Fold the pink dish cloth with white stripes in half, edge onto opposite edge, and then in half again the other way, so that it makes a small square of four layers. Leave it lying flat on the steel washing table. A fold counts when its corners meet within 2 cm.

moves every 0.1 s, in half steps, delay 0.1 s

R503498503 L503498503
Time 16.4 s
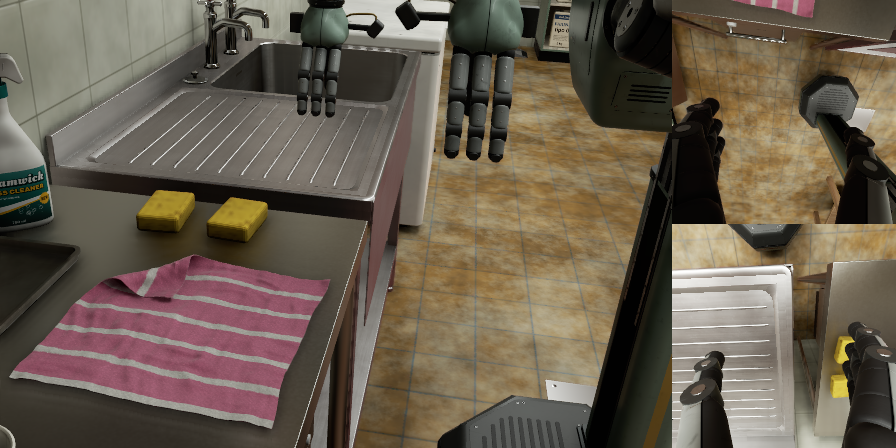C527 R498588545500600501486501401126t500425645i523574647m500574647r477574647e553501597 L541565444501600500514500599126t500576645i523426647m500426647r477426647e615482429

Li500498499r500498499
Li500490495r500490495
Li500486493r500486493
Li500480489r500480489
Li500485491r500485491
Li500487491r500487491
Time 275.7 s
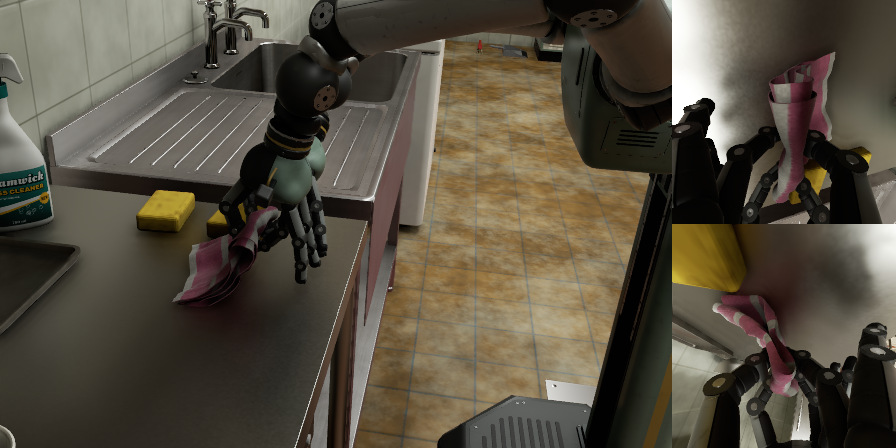C527 R483618476468573440595524480001t500483646i523587641m500502647r477588641e544556585 L480618459475597503405475520000t500518645i523422645m500500646r477415643e564521430

R553518491497500485500 L551520491497500487500
R551516491498500489500 L552518489496500489500
R543514493 L543512491
R532508495498498498500 L530508494499500496500e507512487
R519502498 L517504498
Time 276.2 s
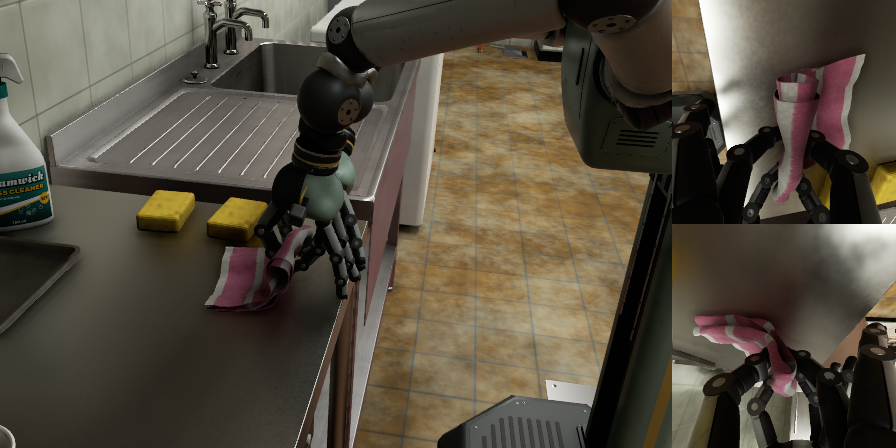C527 R494622473474575439596516479001t500483646i523587641m500502647r477588641e544559586 L491622457483599502404483521000t500518645i523422645m500500646r477415642e566522427

R508500502
hold
hold
R513502499502500511500 L513500499502500511500
R523506497505500522500 L524504495503500521500
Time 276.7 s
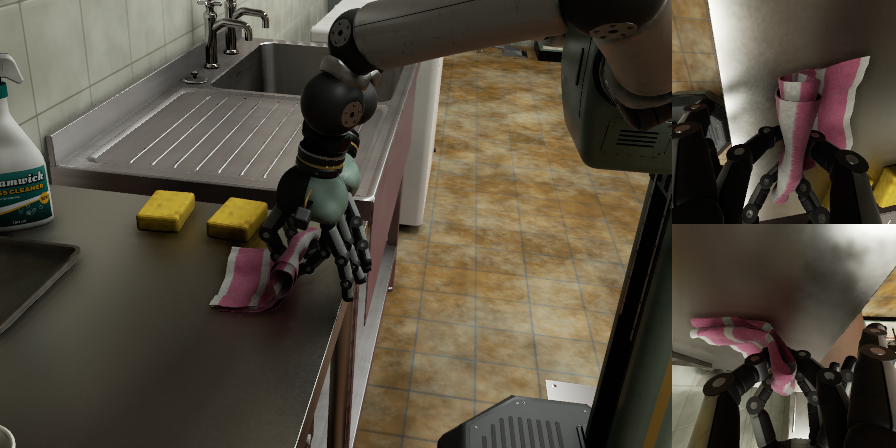C527 R496623473473574439596518480001t500483646i523587641m500502647r477588641e543560587 L492623456481598502404481521000t500518645i523422645m500500646r477415642e569524424

R528506496506500526500 L528508492506498528500
R523506497506500528500 L524506495507498530500
R516508502506500528500e501488494 L517506498506500530500
R510506502506500526500e504486491 L511504498504500526500
R505502503e502498492 L506502499
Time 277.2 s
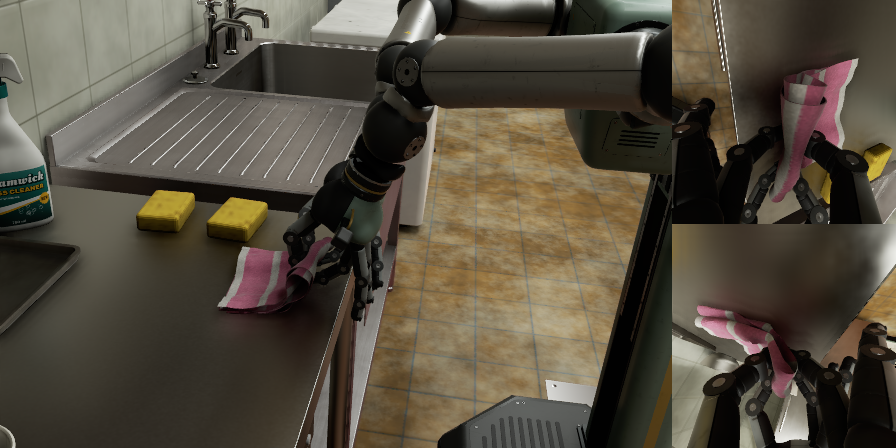C527 R500625472455568443588543482001t500483646i523587641m500502647r477588641e544558587 L497626455456590507412456519000t500518645i523422645m500500646r477415642e587544408

Rt500510496i500504497m500488494r500498501e501504496 L504500501
Rt500508497m500491495r500499501
Rt500509497m500489495r500498501 L502496502500500502500
Rt500510497i500503498m500487494
R504498501500500502500t500511496m500486493r500500499
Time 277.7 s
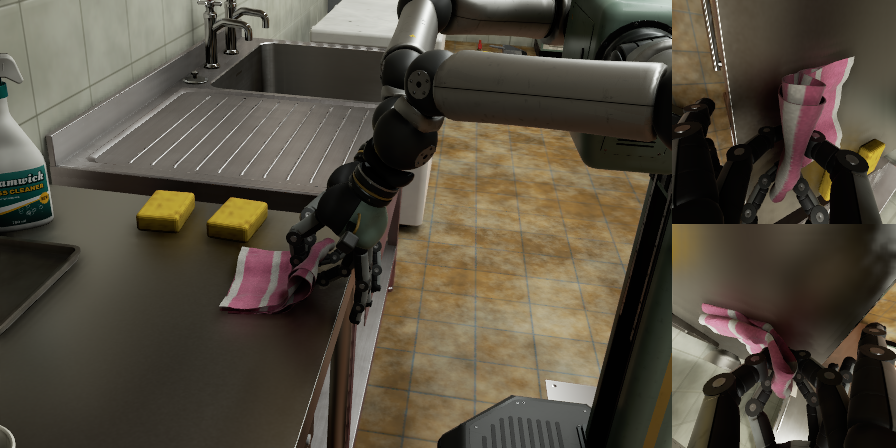C527 R500625472454568443588544482001t500484646i523587641m500502647r477585642e544558587 L497626456455589508413454519000t500518645i523422645m500500646r477415642e588547407

Rt500512495i500503498m500484491r500498501
Rt500509497i500502498m500489495r500496502
Rt500507497i500504497m500491496 L504498501t500489496m500515491r500495497
R503498503t500500499i500508495m500502499r500502498 Lt500497498i500494497m500503496r500492495
R506496501t500486500m500522501r500513492 L504496499t500511500i500483490m500479501r500487490
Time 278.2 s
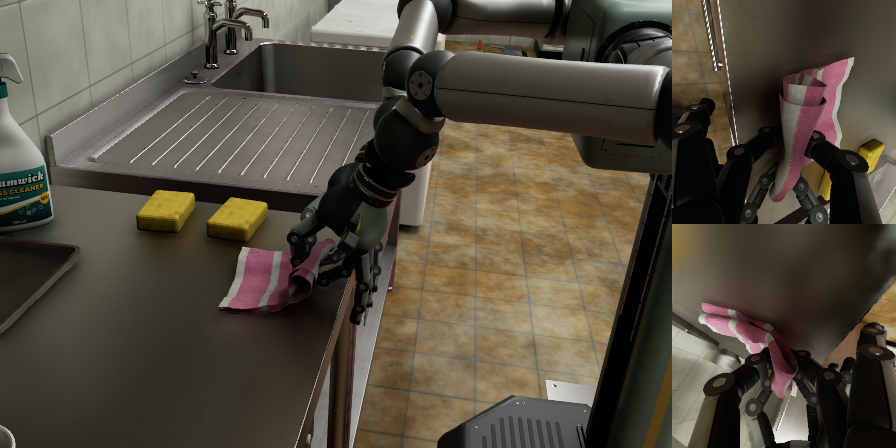C527 R500625472453568443587545482001t500483646i523587641m500502647r477582643e543558587 L497626455455589508413454519001t500518645i523421645m500500646r477412641e589547407

Rt500477499i500512491m500535499r500517489 L506496499t500522500i500482489m500463501r500491493
R506496501t500478499i500510492m500533499 Lt500523501m500463501r500493495
R506496501t500485499r500510492 L506496501t500516500i500488491r500494495
R506496501m500512499 L506496501m500490499r500495496
R508498500m500509500 L508496502
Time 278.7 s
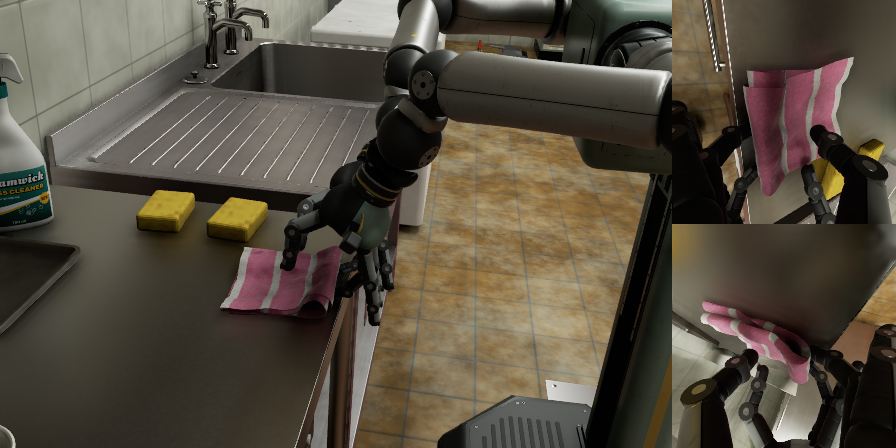C527 R501625472453567443587545482053t500462645i523596635m500533646r477600631e543558587 L498625455455589508413454519058t500539645i523401632m500463647r477405636e589548407

Ri500503498m500509501 L508496500t500501500r500496497
R509498498500500498500i500504497m500509501 L508496500500500498500r500496497
R511498498m500509501 L508496500r500496497
R513496499498500498500i500504496m500509501 L511494498498500498500r500496496
R515494499498500498500i500504496m500509501 L513492499498500498500r500496496
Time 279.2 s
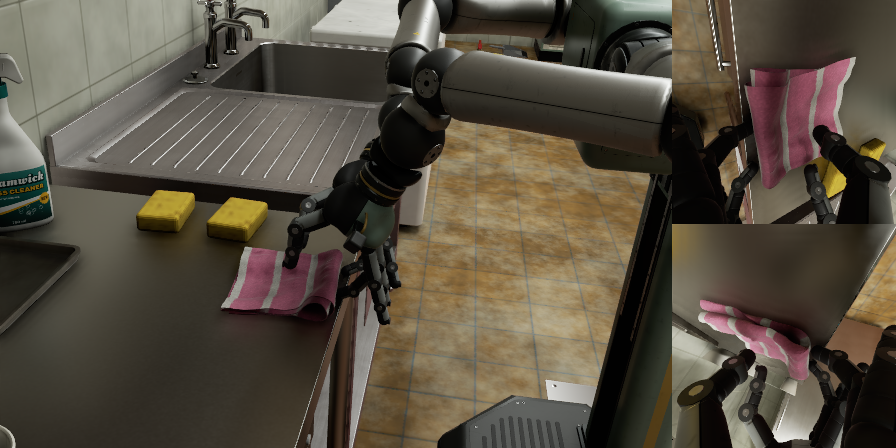C527 R503624472454568443588544481061t500460645i523599632m500539646r477603629e543558587 L500625455456589508413455519062t500541645i523397629m500461646r477401632e590551406

R519484498499500496500 L517480498499500496500
R521470497500500492500i500503498 L521470497498500491500
R519456496497500487500m500497500 L521460499497500487500
R515450499495500485500i500504496m500494500 L516452500496500483500
R503450505496500481500i500502498 L504452501495500478500
